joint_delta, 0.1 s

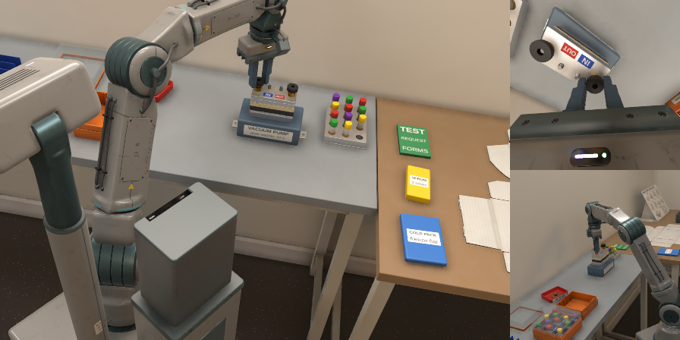R joints 50 25 -45 73 17 90 103, 151 -507 150, -1 0 -100, 27 96 0, 25. Torso joints 306. Base. Camera -530 354 931, 43 -56 -70, -73 -67 9

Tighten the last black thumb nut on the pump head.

R464515437502527506773493
